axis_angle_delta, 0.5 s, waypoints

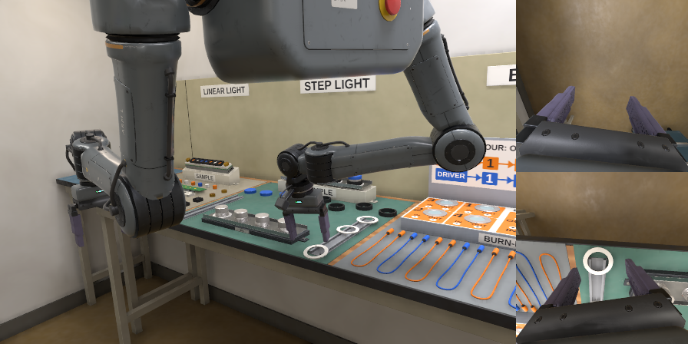R 271 -251 58, 0 -19 -98, 91 40 -8, 81. L 499 199 132, 0 0 -100, 0 100 0, 94. Base. Camera -436 466 450, 77 -61 -21, -63 -77 -6

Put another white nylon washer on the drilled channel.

right position: -0.5 -0.2 -0.5; rotation: -0.28 0.23 0.93 1.3
left position: 0.1 0.1 0.0; rotation: 0.58 -0.82 0.02 0.1
base: 0.0 0.0 0.0
